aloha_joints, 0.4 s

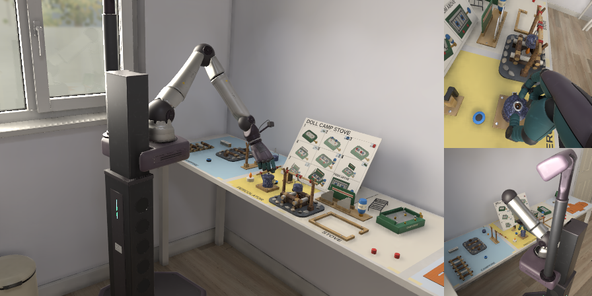R joints -7 52 -40 112 -8 11 110, 449 -278 82, 33 -1 -94, -38 -92 -12, 18, tips 17 23 107, 17 68 108, 7 44 69, -10 40 59, -21 39 54. Torso joints 712. Base. Camera -1004 -1307 746, 71 64 -31, 68 -73 4
[-0.128, 0.905, -0.699, 1.953, -0.133, 0.192, 1.925, 0.19, 0.017, 0.023, 0.107, 0.017, 0.068, 0.108, 0.007, 0.044, 0.069, -0.010, 0.040, 0.059, -0.021, 0.039, 0.054, 0.712, 0.000, 0.000, 0.000]

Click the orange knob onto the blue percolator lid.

[-0.277, 0.853, -0.706, 1.785, -0.200, 0.480, 1.847, 0.17, 0.017, 0.025, 0.106, 0.017, 0.069, 0.108, 0.006, 0.044, 0.074, -0.010, 0.041, 0.065, -0.021, 0.040, 0.058, 0.712, 0.000, 0.000, 0.001]
